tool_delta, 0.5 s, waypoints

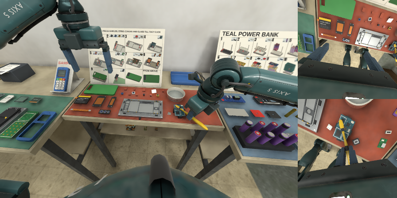R 169 349 278, -10 98 14, 82 0 57, 12. L -192 181 350, 0 100 0, 100 0 -8, 110. Base. Camera 385, 0 68 73, 100 0 0

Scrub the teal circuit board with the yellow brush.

R495504501500500500489 L500500500 B500500500
